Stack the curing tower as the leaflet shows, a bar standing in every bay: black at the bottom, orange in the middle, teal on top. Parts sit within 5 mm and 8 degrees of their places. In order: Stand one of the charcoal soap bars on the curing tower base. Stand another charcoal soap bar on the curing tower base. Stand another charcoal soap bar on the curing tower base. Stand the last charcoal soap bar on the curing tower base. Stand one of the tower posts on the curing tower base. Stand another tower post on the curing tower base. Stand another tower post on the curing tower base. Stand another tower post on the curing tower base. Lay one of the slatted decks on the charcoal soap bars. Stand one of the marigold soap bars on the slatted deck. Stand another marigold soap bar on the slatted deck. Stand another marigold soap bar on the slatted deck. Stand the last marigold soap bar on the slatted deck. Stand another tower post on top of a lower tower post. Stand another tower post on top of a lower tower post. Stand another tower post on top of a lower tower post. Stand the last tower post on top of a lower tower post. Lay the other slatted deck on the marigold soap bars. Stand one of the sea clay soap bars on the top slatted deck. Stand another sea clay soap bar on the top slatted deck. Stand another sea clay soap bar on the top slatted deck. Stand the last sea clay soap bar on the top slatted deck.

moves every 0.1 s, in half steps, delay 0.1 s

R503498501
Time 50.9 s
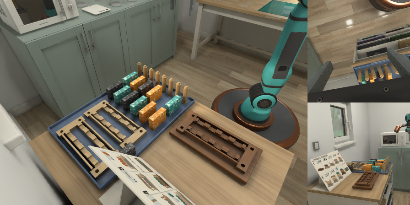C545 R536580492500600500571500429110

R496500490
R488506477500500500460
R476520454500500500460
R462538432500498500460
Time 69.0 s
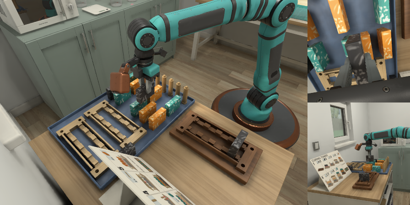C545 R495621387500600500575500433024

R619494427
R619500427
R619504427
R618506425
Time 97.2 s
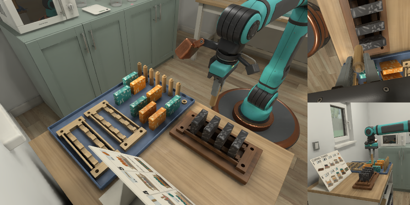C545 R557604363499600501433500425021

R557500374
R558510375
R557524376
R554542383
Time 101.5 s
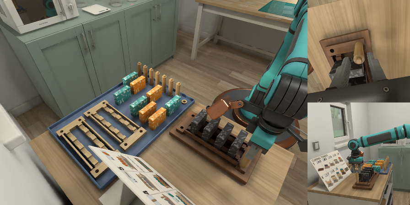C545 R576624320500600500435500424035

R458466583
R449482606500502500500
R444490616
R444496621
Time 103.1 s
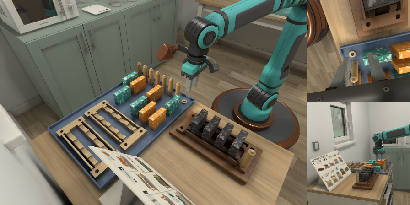C545 R539622394500600499433499425035

R453516601503502501500
R464518577
R477514550
R490508525
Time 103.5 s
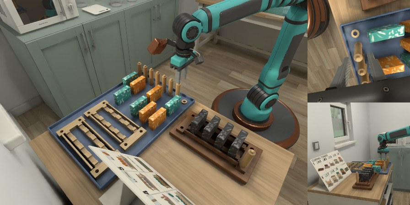C545 R531625411500600500433500426035

hold
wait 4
R503498498
hold
hold
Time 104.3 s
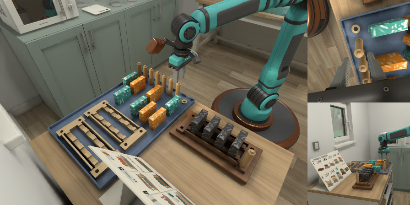C545 R530626413500600500433500426035

hold
R503512498
R503530498
R503550498
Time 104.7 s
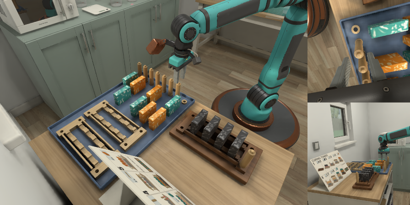C545 R530627412500600500433500426035

R502558499
R503552501
R503536501
R503518501
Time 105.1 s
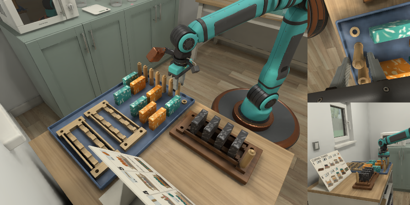C545 R530637412500600500433500426035

hold
hold
R503498501500500500465
hold
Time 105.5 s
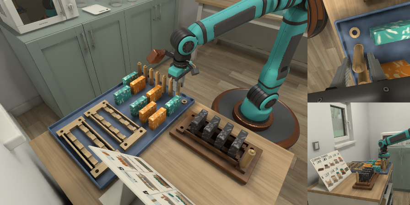C545 R530639412500600500433500426034

hold
hold
R502494499
R502478499
R505456497
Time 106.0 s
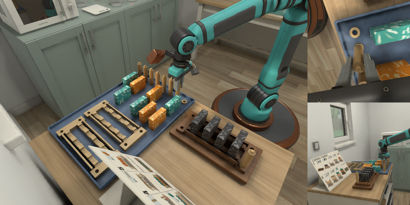C545 R530639412500600500433500426021

R515424486
R527400471
R542392447
R557400429
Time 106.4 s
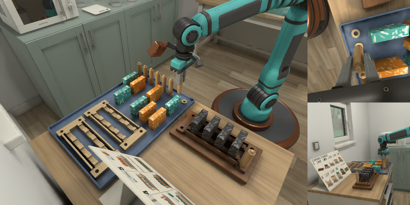C545 R532626409500600500433500426021

R569414414
R576426407497498499500
R582440401
R584450397
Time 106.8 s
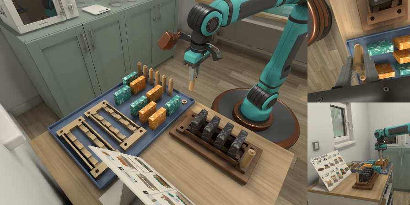C545 R543612395500600500433500426021

R586458393
R585466392
R586474389500498500500
R587482388
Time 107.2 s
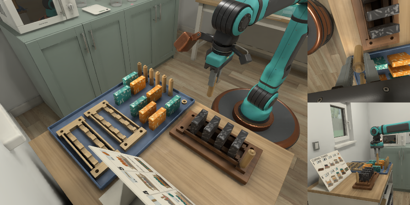C545 R558605377499600500433500426021

R589490389
R589500389
R587510390
R587522390
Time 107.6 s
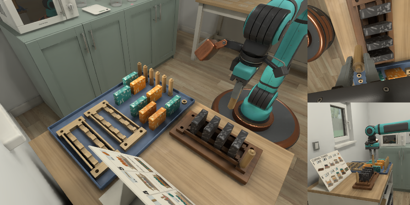C545 R572603358499600501434500425021

R583540395499498498500
R577558404
R561582424
R543598444
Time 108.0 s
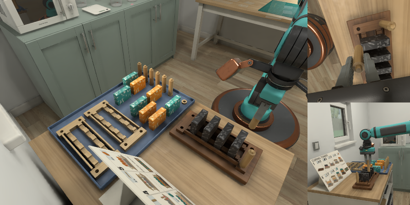C545 R586610340499600501434500425021

R524592471
R511574488497500499500
R504542500
R501518502
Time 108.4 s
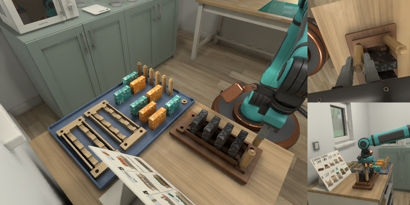C545 R590625335500600500434500424021

hold
hold
R501498502
hold
hold
R499498503
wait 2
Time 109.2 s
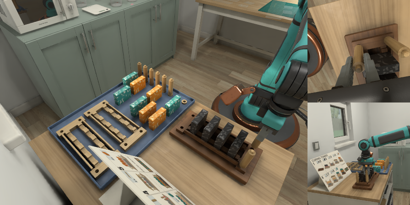C545 R590627335500600500434500424021

hold
R500506504
R500514504
R499518503
R501516502
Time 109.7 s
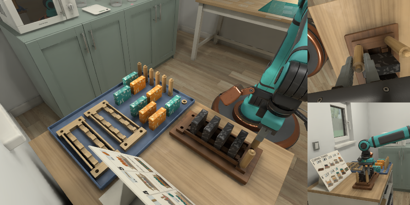C545 R590628335500600500434500424021

R501516502
R501516502
R501512502
hold
